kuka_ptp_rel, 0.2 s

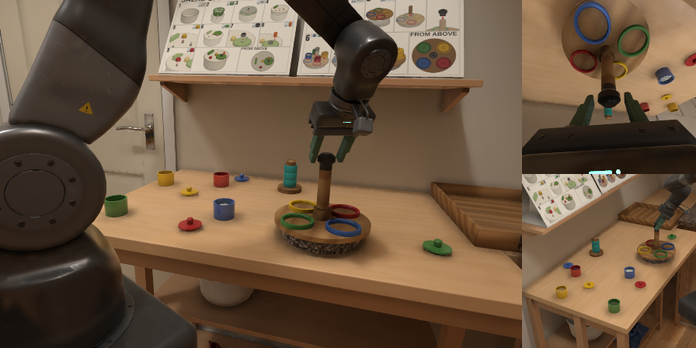R joints 17 29 88 36 55 95, 551 -91 1046, 35 40 -85, -76 65 0, 51. Torso joints 496. Base. Camera -36 -376 1168, 76 60 -25, 62 -78 3

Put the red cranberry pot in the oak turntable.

PTP_REL {A1 -0.40, A2 -1.46, A3 -0.78, A4 -0.91, A5 1.61, A6 1.94}
